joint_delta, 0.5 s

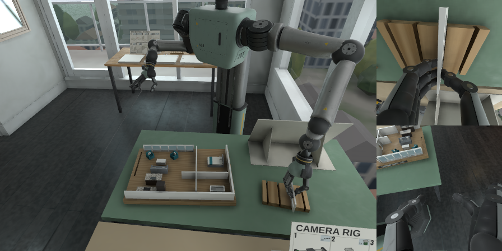R joints -50 23 55 135 -72 -5 132, 301 -377 221, 62 35 -70, 49 -87 0, 56, tips 0 -37 145, 23 98 133, 0 36 147, -23 100 132. L joints 71 95 -125 97 -17 -8 24, 331 619 63, 33 8 -94, -44 89 -8, 0, tips 0 8 143, 23 -5 146, 0 -5 145, -23 -5 146. Torso joints 932. Base. Camera 1057 698 868, -59 -55 -59, -67 74 -3

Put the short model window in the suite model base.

R500501500500500500501501t500499500i500504496m500501500r500505496 L495588594673472382510500t500475484i500514493m500513493r500513493 B500500500
